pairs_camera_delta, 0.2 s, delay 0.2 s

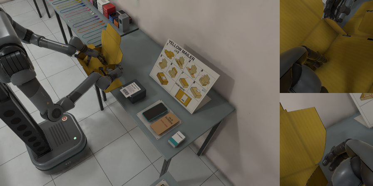R -188 -179 1485, -30 -43 85, 95 -21 23, 48, tips 17 13 123, 26 77 124, 6 77 124, -15 77 121. L -332 -223 1574, 1 60 80, -99 12 -7, 96, tips 17 15 121, 29 -107 123, 6 -110 124, -18 -108 121. Base. Camera 1125, 1 -61 -79

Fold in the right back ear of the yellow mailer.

R: position x=-1 y=-1 z=-47 rotation rx=-1.3 ry=+1.1 rz=-7.5 grip=+2 thumb thumb_x=+0 thumb_y=+2 thumb_z=+0 index index_x=+0 index_y=+4 index_z=+0 middle middle_x=+0 middle_y=+3 middle_z=+0 ring ring_x=+0 ring_y=+2 ring_z=+0 | L: position x=-5 y=+7 z=+9 rotation rx=-0.6 ry=-1.9 rz=+1.1 grip=-5 thumb thumb_x=+1 thumb_y=-1 thumb_z=+1 index index_x=+0 index_y=+0 index_z=+0 middle middle_x=+0 middle_y=+13 middle_z=+3 ring ring_x=+0 ring_y=+0 ring_z=+0 | base forward=+0 left=+0 turn_left=+0.0
